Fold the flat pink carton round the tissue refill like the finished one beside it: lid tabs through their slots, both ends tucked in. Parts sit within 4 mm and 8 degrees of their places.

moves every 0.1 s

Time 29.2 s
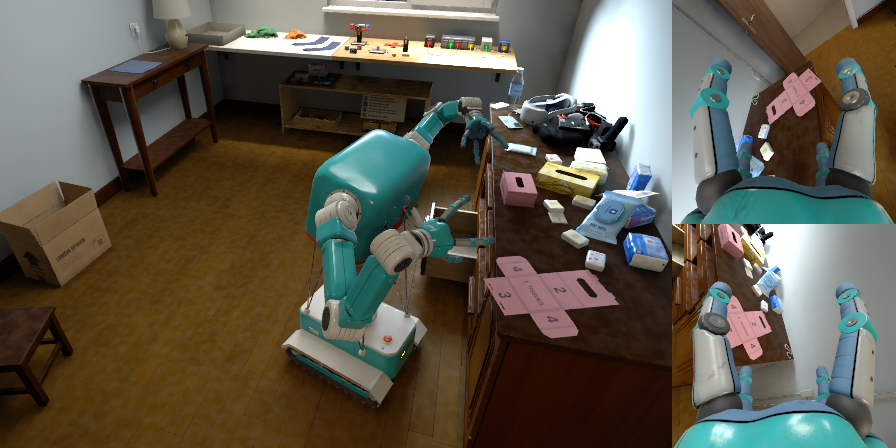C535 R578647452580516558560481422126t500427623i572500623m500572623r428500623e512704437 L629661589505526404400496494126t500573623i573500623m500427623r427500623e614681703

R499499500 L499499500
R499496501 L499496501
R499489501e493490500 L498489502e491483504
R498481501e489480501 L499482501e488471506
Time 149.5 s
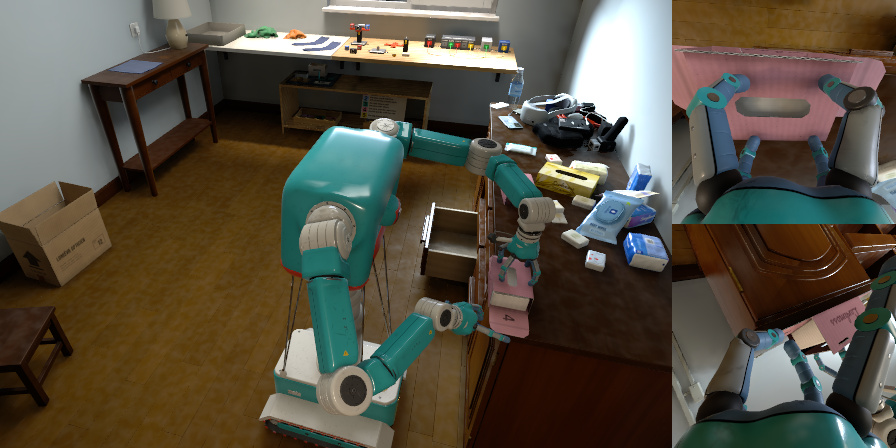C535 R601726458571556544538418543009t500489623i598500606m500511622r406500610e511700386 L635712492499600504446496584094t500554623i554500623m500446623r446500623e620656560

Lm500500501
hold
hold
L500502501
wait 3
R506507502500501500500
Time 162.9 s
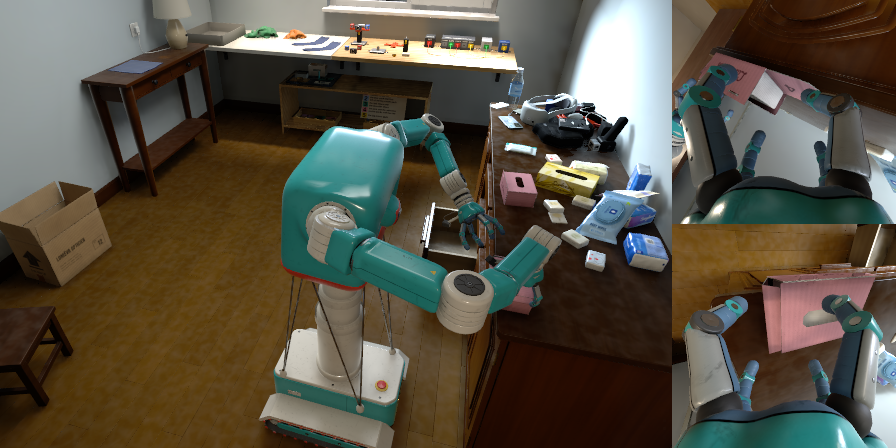C535 R627707469510593535586475544099t500444623i557500623m500556624r444500623e568653403 L625716533540556427489582556060t500531625i570500621m500458625r430500620e592669642

Lt500484498i512500496m500512501r488500496
Li509500497m500512500r491500497
Lt500495499i508500497m500513499r493500497
Li507500497m500513499r493500497
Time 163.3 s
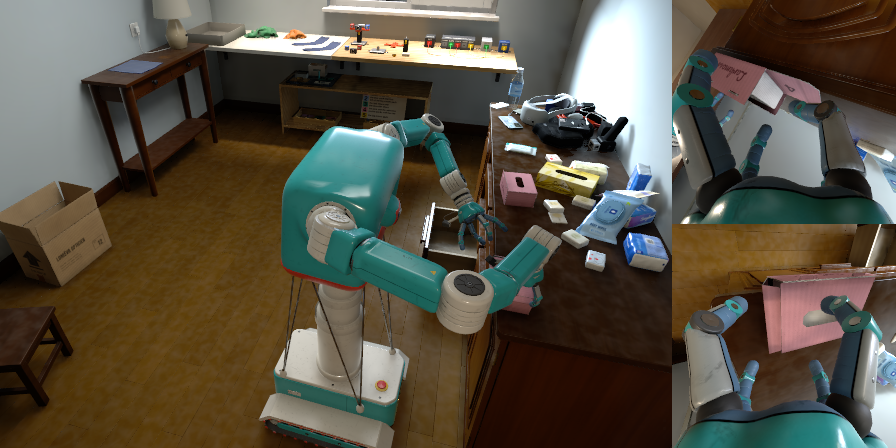C535 R627707469510593535586475544099t500444623i557500623m500556623r444500623e568653403 L625716533540556427489582556031t500516623i583500616m500472625r417500616e592669642

Li507500497m500513498r493500497
Li507500496r494500497
Li506500496r494500496
Li504500497m500503499
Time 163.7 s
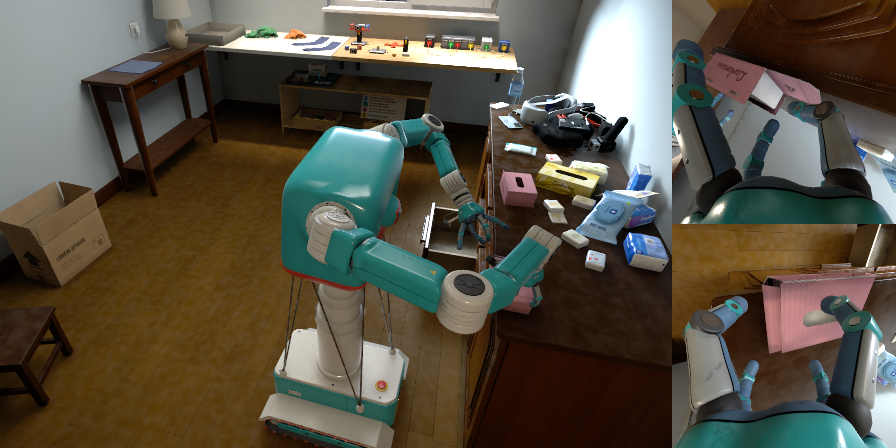C535 R627707469510593535586475544099t500444623i557500623m500556623r444500623e568653403 L625716533540556427489582556018t500515623i592500612m500483624r409500612e592669642

R500500501 L500500500r497500498
R501509506 L501511498
R503519511 L502523496
R503521511 L502528495
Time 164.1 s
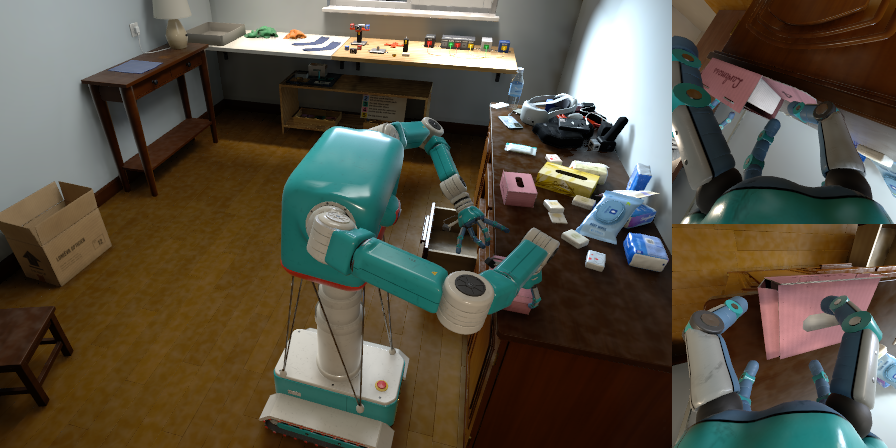C535 R628711471510593535586475544099t500444623i557500623m500556623r444500623e569656405 L625721532540556427489582556016t500515623i594500610m500485623r406500610e591674640

R502517509 L503527495
R500513506 L505520493
R500510504 L509513491
R500505502 L513505489
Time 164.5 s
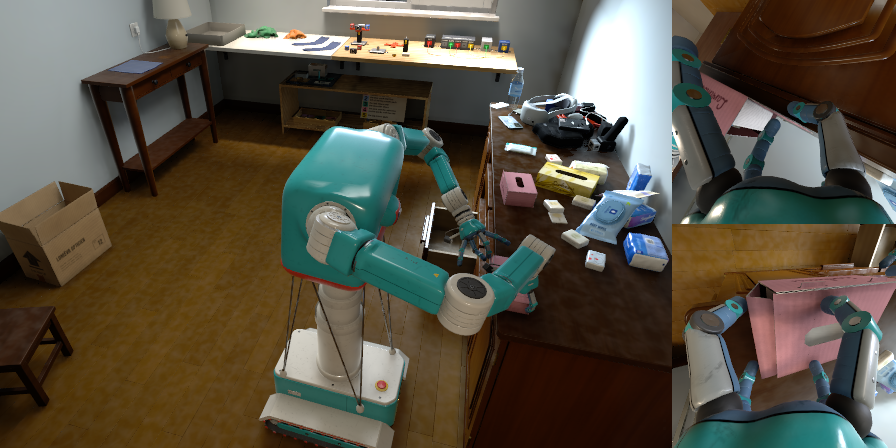C535 R629718474510593535586474544099t500444623i557500623m500556623r444500623e571660407 L628730529540556427489582556016t500515623i594500610m500485623r406500610e592682636

R499503501 L514498489
Ri499500500 L510487494499503501500
L504478498499507502500
Ri498500500 L503474498498511503500
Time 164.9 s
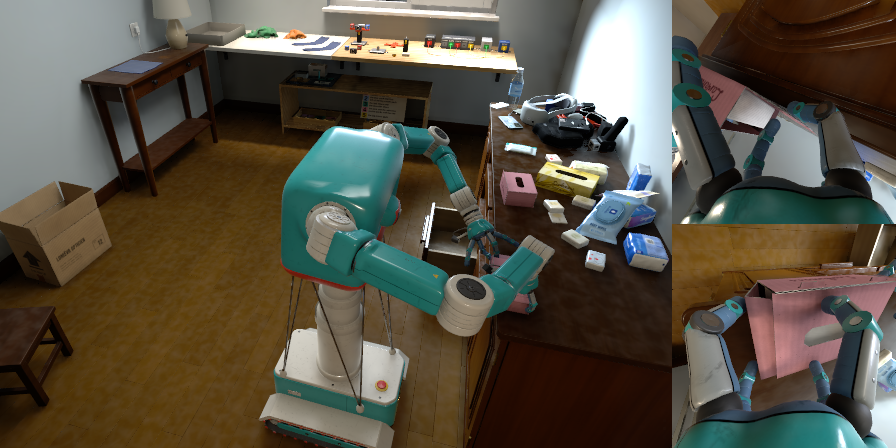C535 R629718474511593535586473544100t500444623i557500623m500556623r444500623e570660407 L632726526536555425491582556017t500515623i594500610m500485623r406500610e597676634

Ri497500500 L504475495496514504500
L504480494497513504500
Ri496500501m500499500 L505484494498510503500
L504487493498509503500
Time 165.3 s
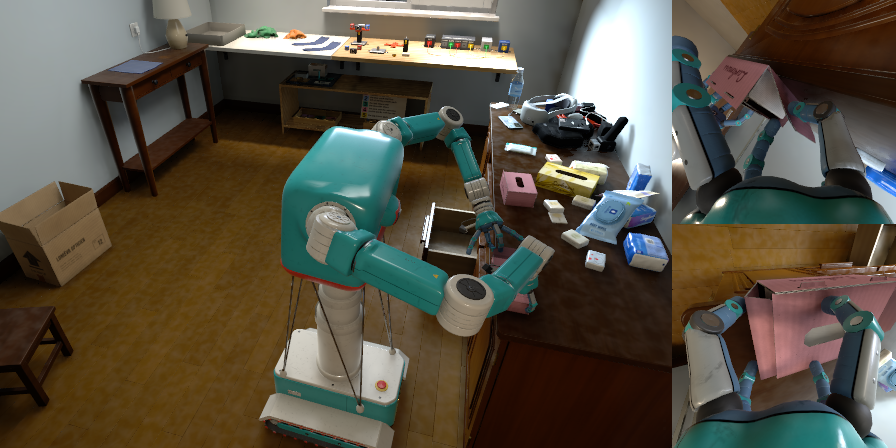C535 R629718474511593536586473544100t500444623i557500623m500557623r444500623e570660407 L633718523518554418496584554017t500515623i594500610m500485623r406500610e606656629

L506486493497508503500
L508483490498510503500
L507482487499512503500
L506482484499513502500t500499500
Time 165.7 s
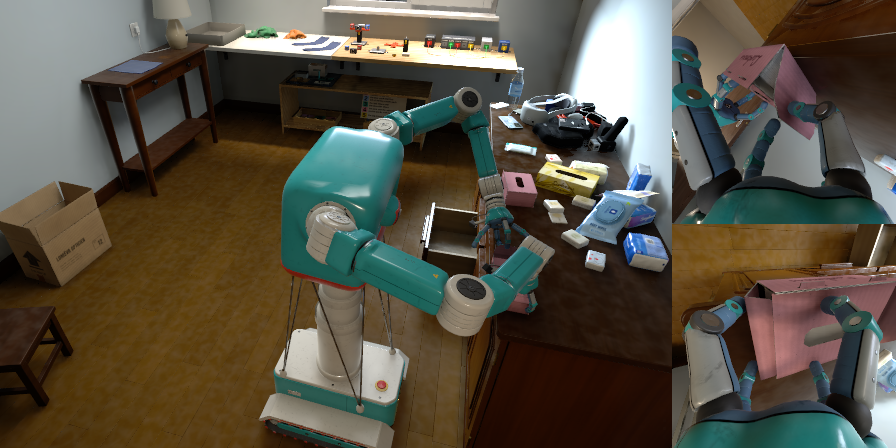C535 R629718474510593536586474544100t500444623i557500623m500557623r444500623e570660407 L636712519504551414500586551017t500515623i594500610m500485623r406500610e614633612

L504485483499511502500
L502490489499507501500
L500496496
L499499500
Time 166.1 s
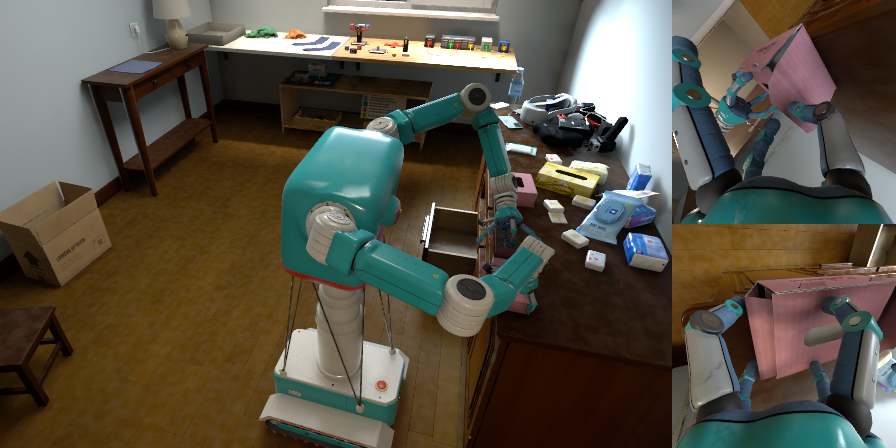C535 R629718474510593536586474544100t500444623i556500623m500557623r444500623e570660407 L637708514493550414504587550016t500515623i594500610m500485623r406500610e616628603

hold
Lt500492499m500508500r505500504
Lt500488500r515500511
Lt500488499m500509499r517500511
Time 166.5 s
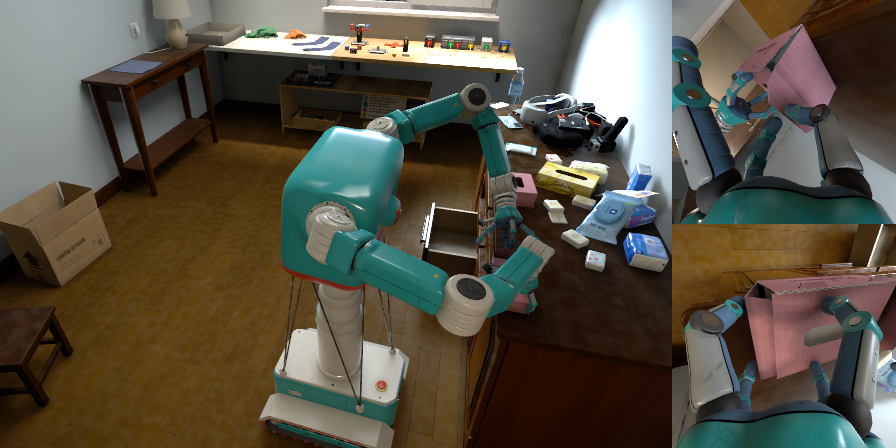C535 R629718474510593536586474544100t500444623i556500623m500557623r444500623e570660407 L637708514493550414504587550006t500508623i594500610m500489624r411500614e616628603

Lt500490498
Lt500498499
Lt500501499r506500502
Lt500502499r505500501
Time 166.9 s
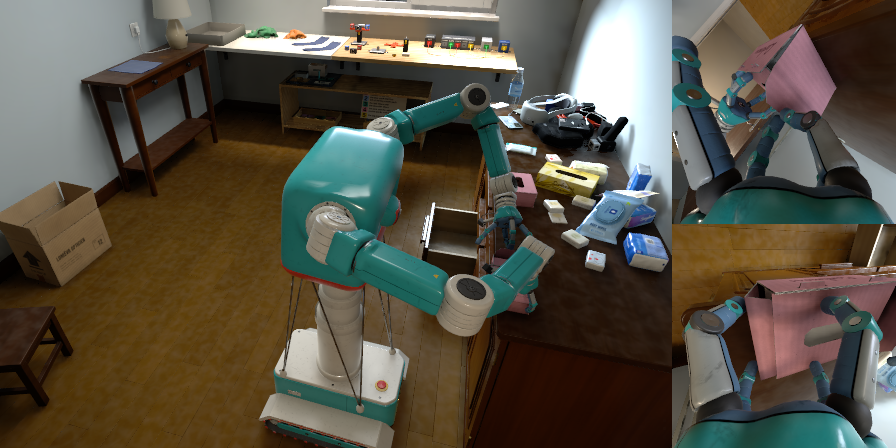C535 R629718474510593536586474544100t500444623i556500623m500557623r444500623e570660407 L637708514493550414504587550000t500504623i594500610m500492624r424500622e616628603

Lr505500501
Lr505500501
Lr506500501
Lm500501499r506500501
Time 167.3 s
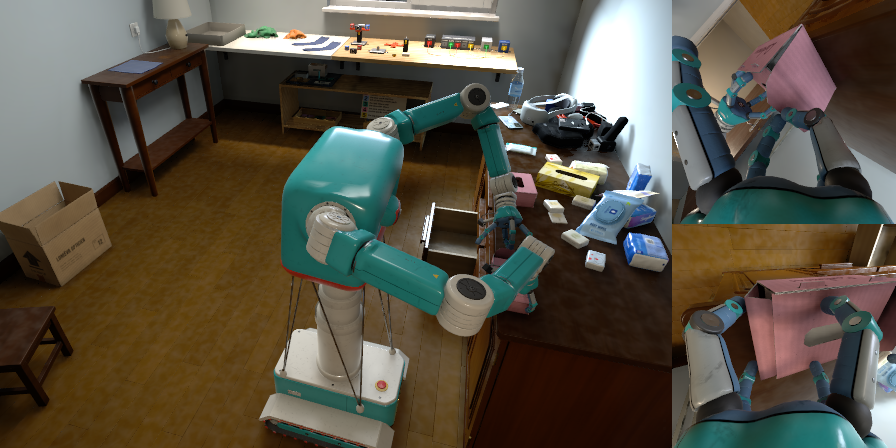C535 R629718474510593536586474544100t500444623i556500623m500557623r444500623e570660407 L637708514493550414504587550000t500505622i594500610m500494623r432500623e616628603

Lr506500501
Lt500501500r506500500
Lr506500500
L498497496502500500500r505500500
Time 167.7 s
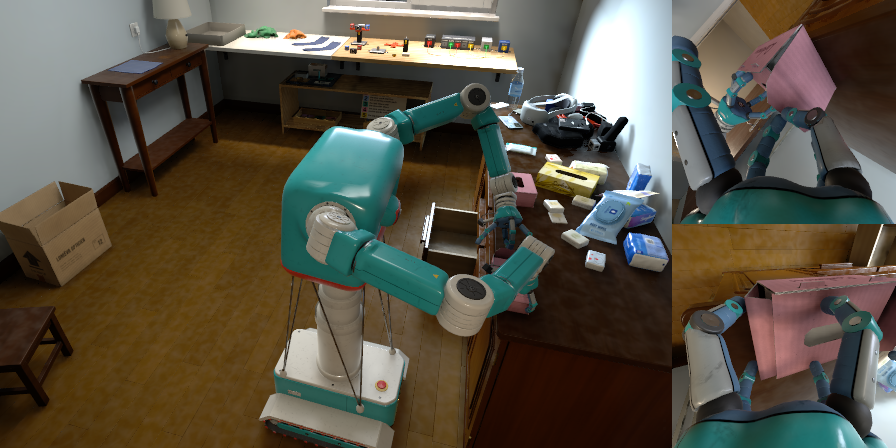C535 R629718474510593536586474544100t500444623i556500623m500557623r444500623e570660407 L637708514493550414504586550000t500506622i594500610m500495622r439500624e616628603

L496496491505500500500r503500500
L495496488508500499500t500499500
L495497488512500499500
L496497487516500499500
